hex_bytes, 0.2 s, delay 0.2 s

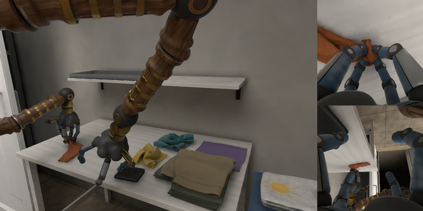R -241 435 764, -45 82 35, -89 -40 -20, 130, tips 0 -75 179, 75 0 179, 0 75 179, -75 0 179. L -560 499 1198, -15 98 15, -99 -15 -1, 14, tips 0 16 180, 14 1 181, -1 -17 181, -15 0 179. Base. Camera 545, -1 25 97, 100 3 0

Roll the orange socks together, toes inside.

8027FC7FE80080080055D8008008008008008008008008008008008008207D97E36FA6E880FFF58007CE7E57BE8017CD7FE8427CB84D8027CD800800800
